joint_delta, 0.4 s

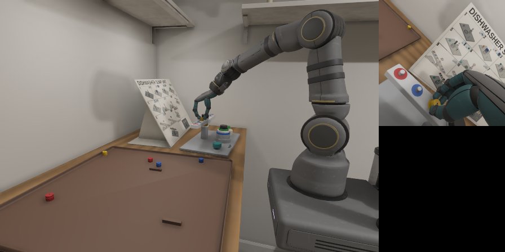R joints 21 4 -17 110 33 38 -54, 443 -209 123, 0 0 -100, 100 -10 0, 10, tips 13 27 105, 20 49 105, 5 50 105. Torso joints 475. Base. Camera 265 622 283, 26 -94 -23, -96 -27 3

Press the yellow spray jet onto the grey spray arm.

R500500500504503496496501t500499500i500501499m500501500 B500500500
